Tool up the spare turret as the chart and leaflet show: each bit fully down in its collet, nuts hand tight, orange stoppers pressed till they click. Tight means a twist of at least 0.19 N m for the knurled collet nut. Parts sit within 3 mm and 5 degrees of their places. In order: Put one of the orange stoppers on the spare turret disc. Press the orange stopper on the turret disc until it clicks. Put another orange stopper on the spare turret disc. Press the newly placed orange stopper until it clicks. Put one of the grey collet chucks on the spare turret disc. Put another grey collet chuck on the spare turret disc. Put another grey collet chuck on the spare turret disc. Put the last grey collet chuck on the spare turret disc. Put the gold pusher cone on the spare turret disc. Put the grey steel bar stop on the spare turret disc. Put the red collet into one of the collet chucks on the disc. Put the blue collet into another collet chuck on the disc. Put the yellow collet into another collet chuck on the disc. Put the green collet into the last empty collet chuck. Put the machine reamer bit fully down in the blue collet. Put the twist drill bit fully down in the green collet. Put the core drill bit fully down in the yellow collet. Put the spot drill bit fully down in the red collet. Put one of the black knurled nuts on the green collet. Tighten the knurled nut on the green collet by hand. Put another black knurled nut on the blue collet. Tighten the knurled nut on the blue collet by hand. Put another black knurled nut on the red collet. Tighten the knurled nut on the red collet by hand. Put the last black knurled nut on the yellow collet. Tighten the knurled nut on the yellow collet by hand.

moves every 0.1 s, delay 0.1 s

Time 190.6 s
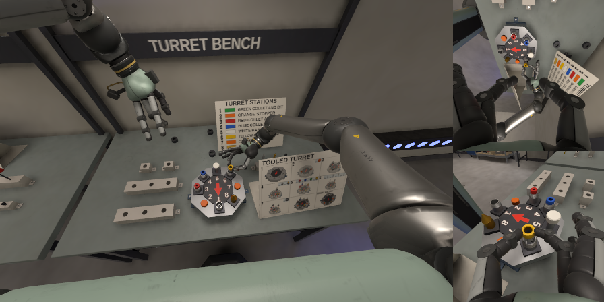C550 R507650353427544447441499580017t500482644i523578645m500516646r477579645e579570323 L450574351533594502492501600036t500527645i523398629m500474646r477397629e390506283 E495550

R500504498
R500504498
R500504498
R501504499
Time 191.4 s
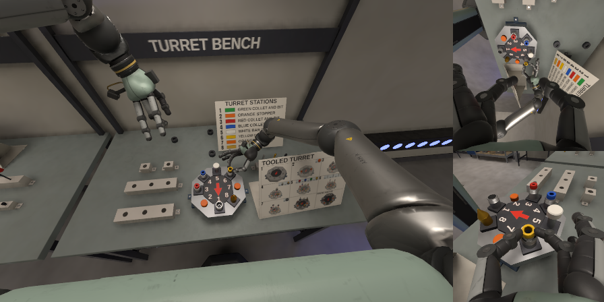C550 R507654353427544447441499580017t500482644i523578645m500516646r477579645e577572323 L450574351533594502492501600036t500527645i523398629m500474646r477397629e390506283 E495550

R500504499
R500503498
hold
hold
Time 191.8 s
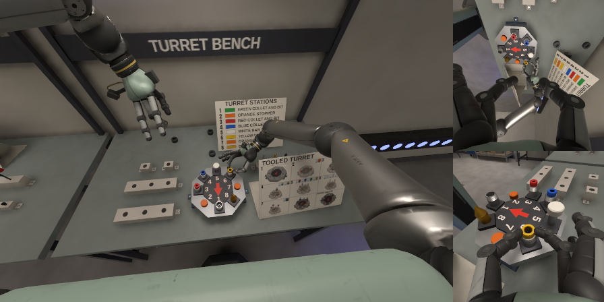C550 R507656353427544447441499580017t500482644i523578645m500516646r477579645e576574323 L450574351533594502492501600036t500527645i523398629m500474646r477397629e390506283 E495550

Rt500517493m500475489
Rt500506498m500491497
Rt500499500m500499500
Rm500500499
R500499498500501500500t500499500m500500499
Rm500500499
Rt500498500m500502500
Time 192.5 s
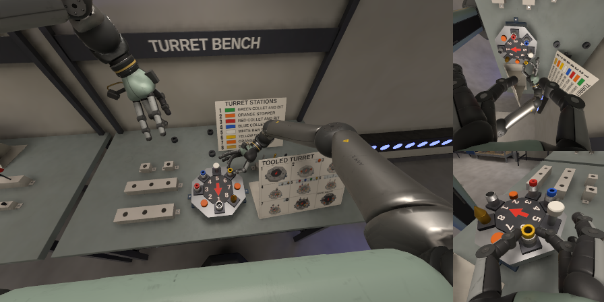C550 R507656353427544448441499581022t500479644i523578645m500519646r477579645e577574323 L450574351533594502492501600036t500527645i523398629m500474646r477397629e390506283 E495550

Rt500493500i500508496m500507500r500508496
Rt500491500i500514493m500507500r500514492
Rt500495500i500514492m500505500r500513492
R501496498i500513491r500510493 L500499497500499500500
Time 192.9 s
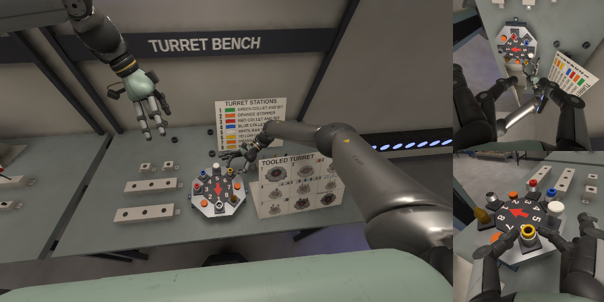C550 R507656353427544448441499581035t500473645i523590639m500525646r477591639e577574323 L450574351533594502492501600036t500527645i523398629m500474646r477397629e390506283 E495550

R501482498i500512491r500509493 L499496492499494499500
R502466499r500509493 L499494487497489498500
R504454499i500505496 L497494489496488497500
R508451498i500502498 L497496495496489497500
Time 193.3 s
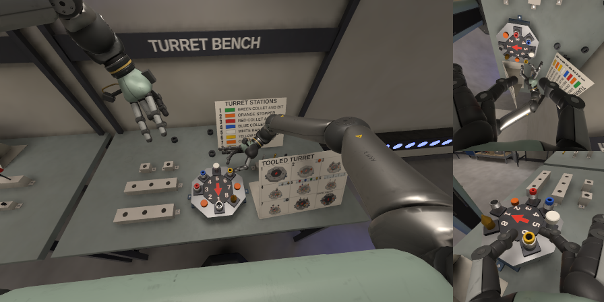C550 R508644353427544448441499581036t500472645i523601630m500526646r477601631e584566323 L450572348535594503479505598036t500527645i523398629m500474646r477397629e386508280 E495550

R513449498 L496498499496488497500e498501499
R518451499500501500500r500501499 L496499500495487497500e498497496
R523453499500504501500 L495498499495486497500e497500496
R527455498500507501500e538481483 L495498498495486497500
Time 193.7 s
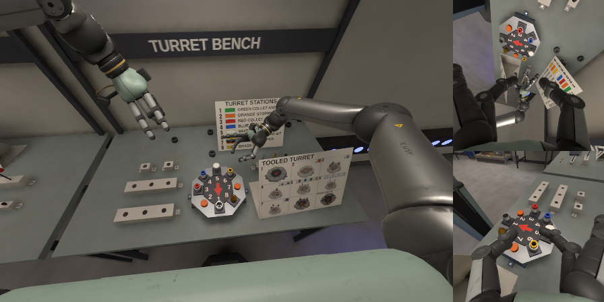C550 R514626353426545449443499582036t500472645i523602629m500526646r477602630e593557321 L448572348539592503464512592036t500527645i523398629m500474646r477397629e384508278 E495550

R532457497499508500500e538482479 L496497498495488497500
R534460497499508500500e534485478 L496497498496489497500
R536463498500509501500e533488475 L495499499495489497500
R537463499500509501500e531487475 L495498499494488497500
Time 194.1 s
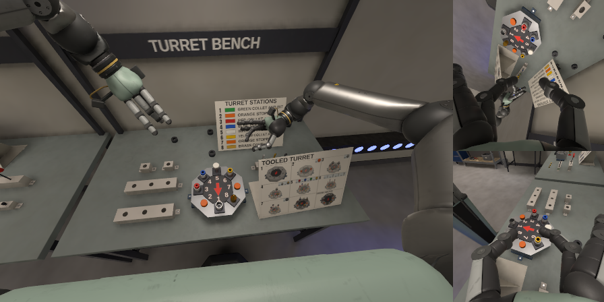C550 R528607353420544459454499589036t500472645i523602629m500526646r477603629e611550312 L446571348542590504448521583036t500527645i523398629m500474646r477397629e381510277 E495550

R538464498499508500500 L494498499494487497500
R537464498499508500500 L494498499495486497500
R537462498500509500500 L494497499495487497500
R537464497500509500500 L494498498495489497500
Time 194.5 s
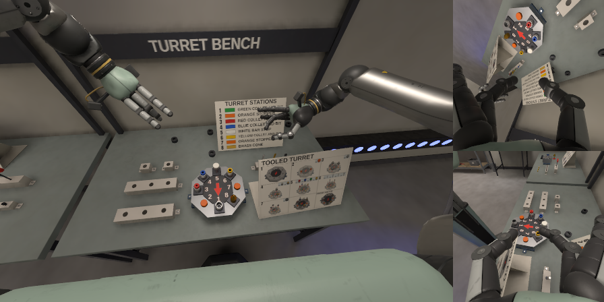C550 R546590353415544472468499595036t500472645i523602629m500526646r477603629e627544296 L443570348546589505433531567036t500527645i523398629m500474646r477397629e378513275 E495550

R538463498500509500500 L494498498494489497500
R537464498500508500500 L494498498494488496500
R537464498500508500500 L494498499495488497500
R535466498500508500500e506481484 L494499499495490497500
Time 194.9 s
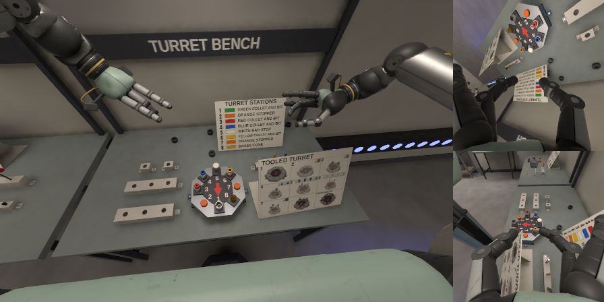C550 R561577354412544482480499598036t500472645i523602629m500526646r477603629e632540288 L441570348550587506425539553036t500527645i523398629m500474646r477397629e376515274 E495550

R531469498500507500500e504477485 L494499499494489497500
R524475498500505500500e502482491 L494498498493488497500
R513486498500503500500e499490497 L493498498493487496500
R503495499e498495501 L492498499494487496500
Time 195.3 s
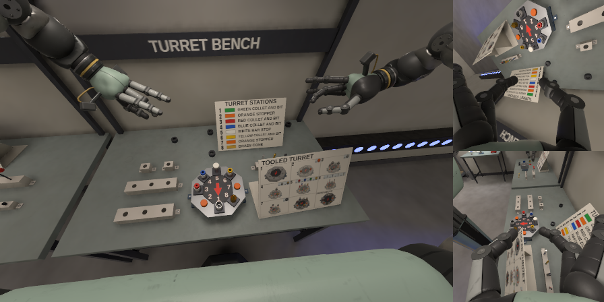C550 R573565354411544491490498599036t500472645i523602629m500526646r477603629e635533281 L439569348553585506419547536036t500527645i523398629m500474646r477397629e374517273 E495550

L493498499494489497500
L494499498494490497500
L494499498494489497500
L493498498493488496500
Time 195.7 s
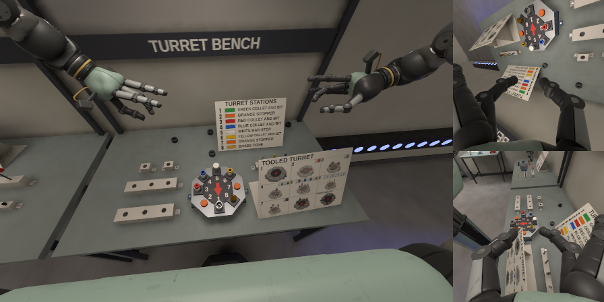C550 R573565354411544491490499599036t500472645i523602629m500526646r477603629e636532280 L436569348556582508418555514036t500527645i523398629m500474646r477397629e371521270 E495550

L492497497493488496500
L492498497493488496500
L493499498493489497500
L494499499494490497500
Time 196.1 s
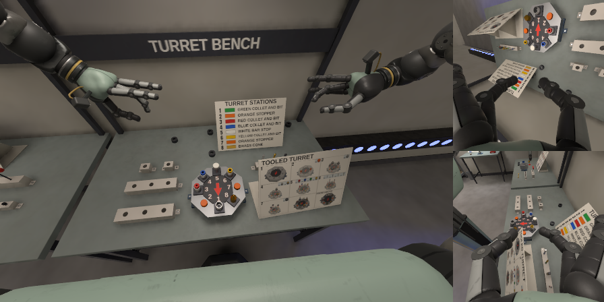C550 R573565354411544491490499599036t500472645i523602629m500526646r477603629e636532281 L433568348559580509420560495036t500527645i523398629m500474646r477397629e370523269 E495550

L494498498494490496500
L493498498493489496500
L492498498492488496500
L493498497492488496500
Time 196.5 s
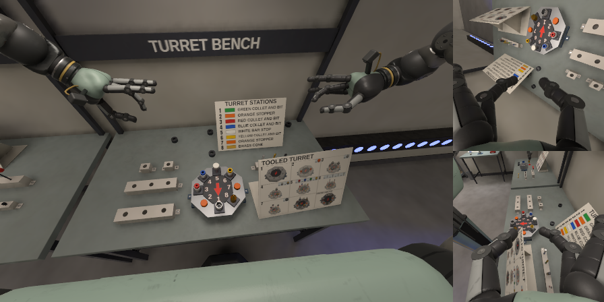C550 R573565354411544491490499599036t500472645i523602629m500526646r477603629e636532280 L430567348562578511426563476036t500527645i523398629m500474646r477397629e368525267 E495550

L493498497493489496500
L494499497494490497500
L493499498493490496500e498501496
L493498498492489496500
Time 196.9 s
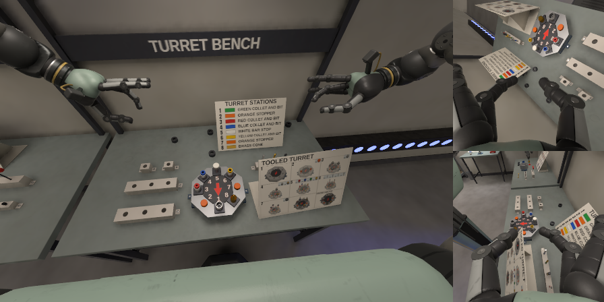C550 R573565354411544491490499599036t500472645i523602629m500526646r477603629e636532281 L427567347565575513436563456036t500527645i523398629m500474646r477397629e366527264 E495550

L492498498492489496500
L492499497492489496500
L492499497492489496500
L493498497493490496500
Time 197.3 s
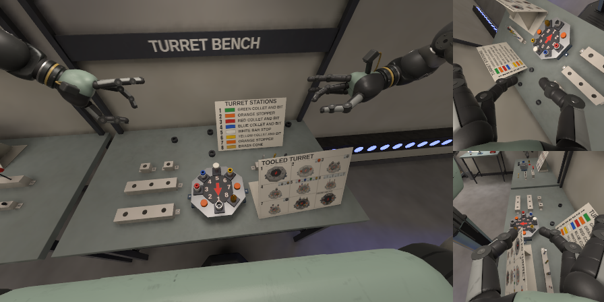C550 R573565354411544491490499599036t500472645i523602629m500526646r477603629e636532281 L424566347567573515449560438036t500527645i523398629m500474646r477397629e364529261 E495550

L493498497493491496500
L493499497492490495500
L492499497491489495500
L492498497491489496500
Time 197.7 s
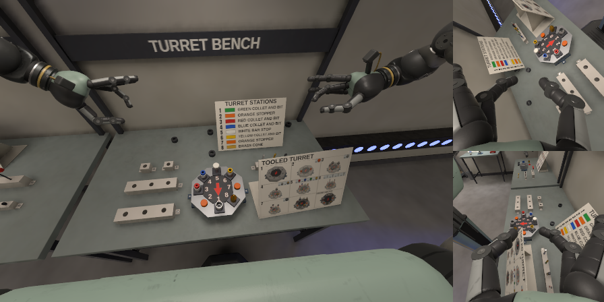C550 R573565354411544491490499599036t500472645i523602629m500526646r477603629e636532281 L421566346570570517464555424036t500527645i523398629m500474646r477397629e363532259 E495550

L493498497492490496500
L493499497493491496500
L493499497493490496500
L492498497492489495500
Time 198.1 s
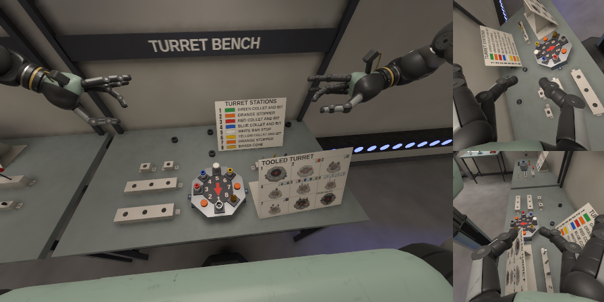C550 R573565354411544491490499599036t500472645i523602629m500526646r477603629e636532281 L418566345571567520479547414036t500527645i523398629m500474646r477397629e361534256 E495550

L492499496491490495500
L492499496491490495500
L493499497492491496500
L493499497493491496500
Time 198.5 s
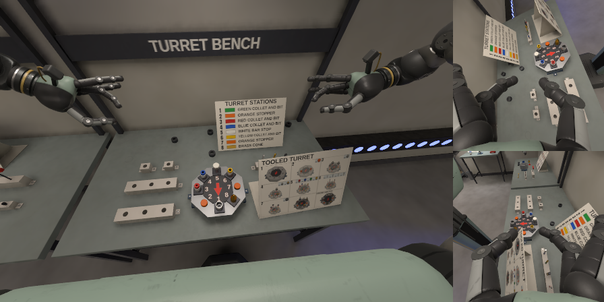C550 R573565354411544491490499599036t500472645i523602629m500526646r477603629e636532281 L415565344573565522494537407036t500527645i523398629m500474646r477397629e360535254 E495550

L493499497492491495500
L492499496491490495500
L491498496491490495500
L492499496491491495500
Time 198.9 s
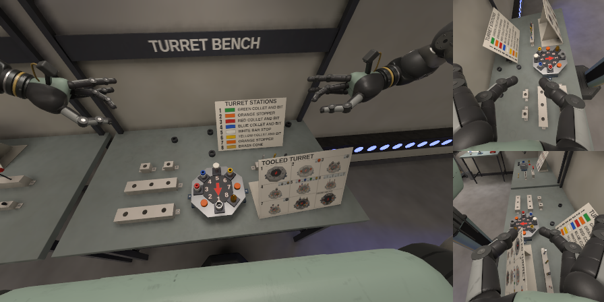C550 R573565354411544491490499599036t500472645i523602629m500526646r477603629e636532281 L411565344574562524510525404036t500527645i523398629m500474646r477397629e359537252 E495550

L495499497495494496500
hold
L500499499500500500500
hold
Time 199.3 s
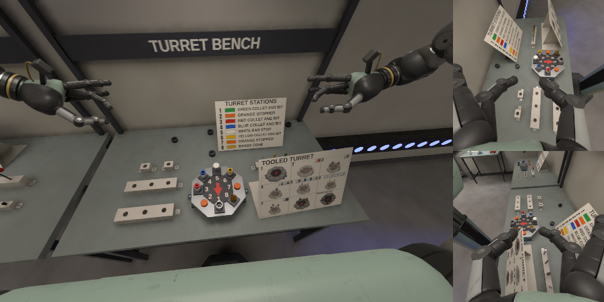C550 R573564354411544491490499599036t500472645i523602629m500526646r477603629e636532281 L409565343576560525518518403036t500527645i523398629m500474646r477397629e359538250 E495550

hold
L498499497497497498500
L495499496494493497500
L492499496492491495500
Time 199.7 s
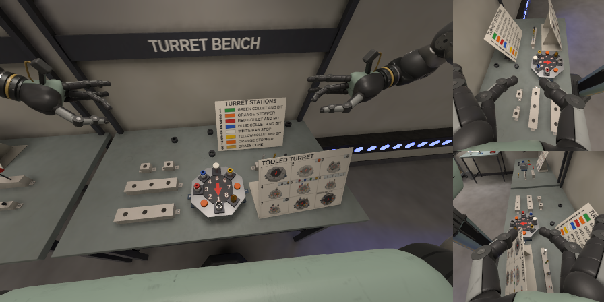C550 R573565354411544491490499599036t500472645i523602629m500526646r477603629e636532281 L409565343576560526521515403036t500527645i523398629m500474646r477397629e359539250 E495550

L492499496491491495500
R500499499 L493499496492492495500
L495499497495494497500
hold
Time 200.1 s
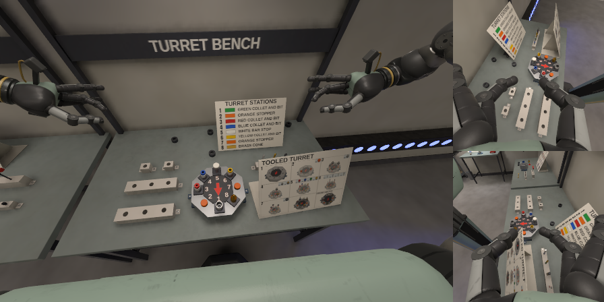C550 R573564354411544491490499599036t500472645i523602629m500526646r477603629e636532281 L405565342577558529535501406036t500527645i523398629m500474646r477397629e358540247 E495550

hold
L501499499500500499500
hold
L500499498500500500500
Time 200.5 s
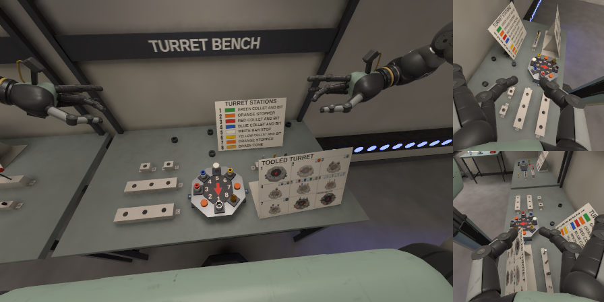C550 R573564354411544491490499599036t500472645i523602629m500526646r477603629e635532281 L405565342577557529535500406036t500527645i523398629m500474646r477397629e358541246 E495550

hold
Li500505504m500500501r500503502
Li500516511r500510508
Li500518513r500518513
L500500499i500519511r500517511
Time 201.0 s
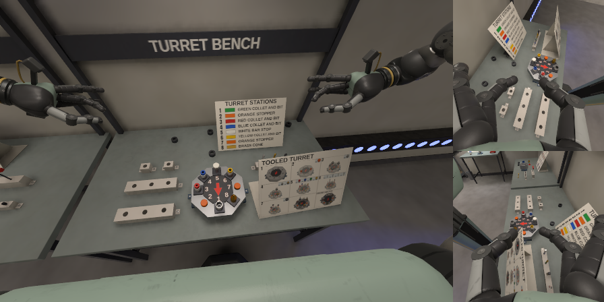C550 R573564354411544491490499599036t500472645i523602629m500526646r477603629e636532281 L405565342577557529535500406036t500527645i523410638m500474647r477406637e358541246 E495550

Li500516508r500519511
Lr500520509
Li500509503r500520508
Li500507502r500521506
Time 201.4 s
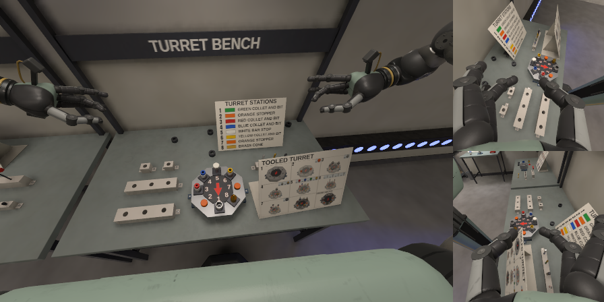C550 R573564354411544491490499599036t500472645i523602629m500526646r477603629e636532281 L405565342577557529535500406036t500527645i523426646m500474647r477431649e358541246 E495550

Li500506501r500521505
Li500506501r500521503
Li500506500r500521502
Li500506500r500521500
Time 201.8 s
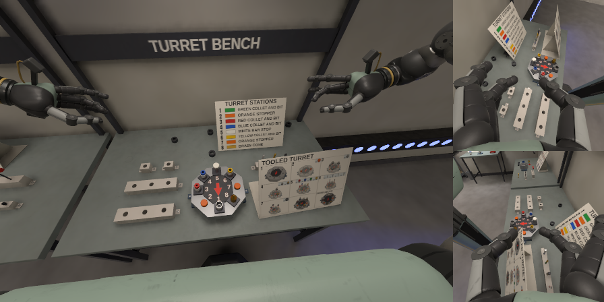C550 R573564354411544491490499599036t500472645i523602629m500526646r477603629e636532281 L405565342577557529535500406036t500527645i523435648m500474647r477456654e358541246 E495550

Li500506500r500521499
Li500507500r500521497
Li500507500r500521496 B501500494
Li500507499r500520495 B501500484
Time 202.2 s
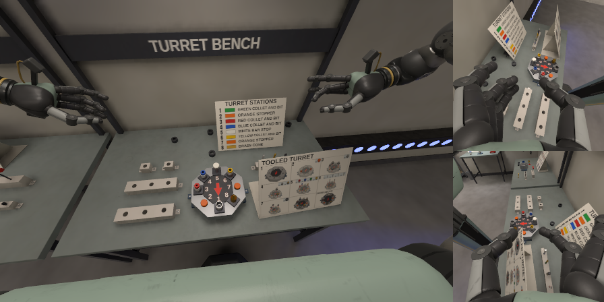C550 R573564354411544491490499599036t500472645i523602629m500526646r477603629e636532281 L405565342577557529535500406036t500528645i523442648m500474647r477479652e358541246 E495550

Li500506499r500519493 B502501472
Lr500519492 B503501462
Lr500517491 B505501452
Lr500513492 B505501443
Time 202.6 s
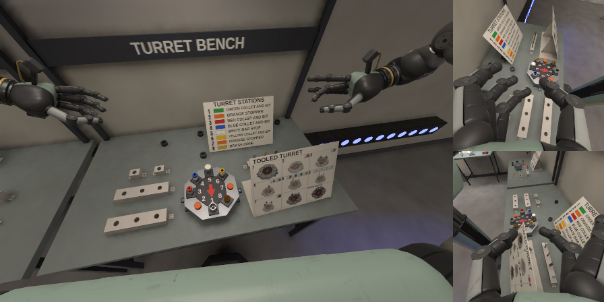C550 R573564354411544491490499599036t500472645i523602629m500526646r477603629e635532283 L405565342577557529535500406036t500528645i523449647m500474647r477503644e358541244 E495550

Lr500508493 B506502436
Lr500506494 B506502428
Lr500504494 B507502424
Lr500504494 B507501423
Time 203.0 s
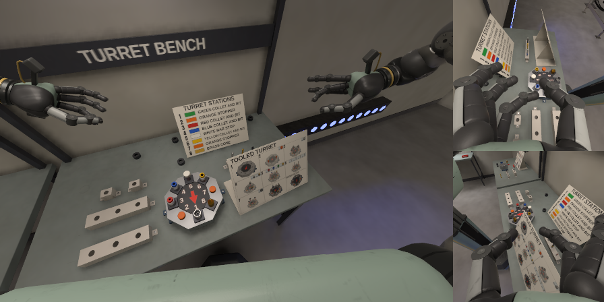C550 R573564354411544491490499599036t500472645i523602629m500526646r477603629e636532281 L405565342577557529535500406036t500528645i523449647m500474647r477515634e358541246 E495550

Lr500503494 B507501422
Lr500503494 B506502422
Lr500503494 B506502425
Lr500503494 B506501431
